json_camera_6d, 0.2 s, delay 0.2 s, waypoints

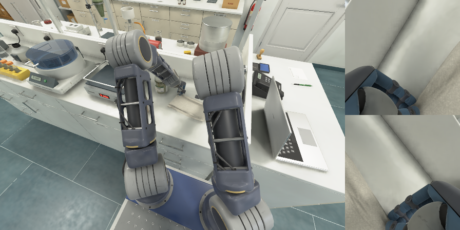R 228 -65 817, 0 60 80, 39 -73 56, 0, tips 13 28 104, 18 38 104, 4 38 105, -11 38 103. L 57 -144 878, 0 60 80, -57 66 -49, 0, tips 13 -27 104, 17 -40 104, 3 -37 105, -10 -39 102. Camera 636, 0 -60 -80
{"right": {"position": [0.228, -0.065, 0.817], "rotation": [-0.920, -0.314, 0.234, 0.392, -0.734, 0.555], "gripper": 0.000, "thumb": [0.013, 0.028, 0.104], "index": [0.018, 0.038, 0.104], "middle": [0.004, 0.038, 0.105], "ring": [-0.011, 0.038, 0.103]}, "left": {"position": [0.057, -0.144, 0.878], "rotation": [0.823, 0.454, -0.341, -0.568, 0.659, -0.494], "gripper": 0.000, "thumb": [0.013, -0.027, 0.104], "index": [0.017, -0.040, 0.104], "middle": [0.003, -0.037, 0.105], "ring": [-0.010, -0.039, 0.102]}}

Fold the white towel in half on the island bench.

{"right": {"position": [0.224, -0.074, 0.795], "rotation": [-0.920, -0.314, 0.234, 0.392, -0.734, 0.555], "gripper": 0.000, "thumb": [0.014, 0.034, 0.102], "index": [0.017, 0.035, 0.103], "middle": [0.004, 0.036, 0.105], "ring": [-0.011, 0.039, 0.102]}, "left": {"position": [0.053, -0.153, 0.857], "rotation": [0.823, 0.454, -0.341, -0.568, 0.659, -0.493], "gripper": 0.000, "thumb": [0.013, -0.032, 0.103], "index": [0.017, -0.037, 0.103], "middle": [0.003, -0.037, 0.105], "ring": [-0.010, -0.039, 0.102]}}
